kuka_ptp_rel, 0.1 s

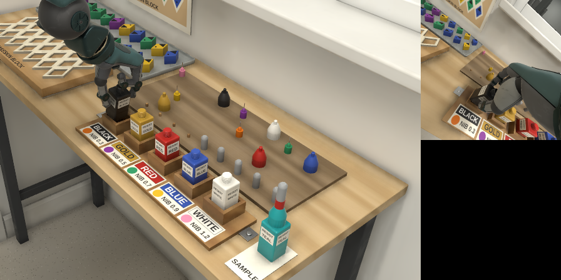R joints -18 52 115 -25 11, 553 180 77, -1 12 -99, 99 15 1, 26, tips 15 18 124, 15 75 126, 7 44 67. Torso joints 757. Camera 208 -632 606, 46 67 -58, 84 -53 6

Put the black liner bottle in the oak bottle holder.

PTP_REL {A1 0.00, A2 0.03, A3 -0.05, A4 0.04, A5 0.00}
GRIP(24.8)
SET_thumb({thumb_x 0.0, thumb_y 3.3, thumb_z 0.0})
SET_index({index_x 0.0, index_y -3.8, index_z 0.1})
